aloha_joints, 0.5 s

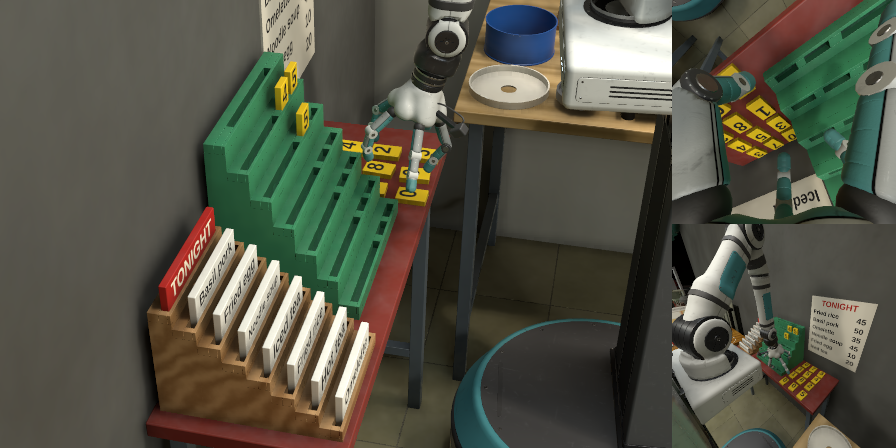R joints -13 35 141 10 -14 5, 432 73 135, 31 2 -95, 95 -5 31, 101, tips 0 -59 146, 111 -36 131, 34 47 146, -35 47 146, -112 -37 129. Torso joints 780. Base. Camera 287 1773 1191, 12 -81 -58, -99 -14 -1
[-0.220, 0.604, 2.464, 0.183, -0.242, 0.085, 0.64, 0.000, -0.059, 0.146, 0.111, -0.036, 0.131, 0.034, 0.047, 0.146, -0.035, 0.047, 0.146, -0.112, -0.037, 0.129, 0.780, 0.000, 0.000, 0.000]

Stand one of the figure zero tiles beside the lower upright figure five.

[-0.081, 0.773, 2.315, 0.173, 0.095, -0.001, 0.64, 0.000, -0.058, 0.146, 0.112, -0.037, 0.130, 0.034, 0.047, 0.146, -0.035, 0.048, 0.146, -0.112, -0.037, 0.129, 0.779, 0.000, 0.000, 0.000]
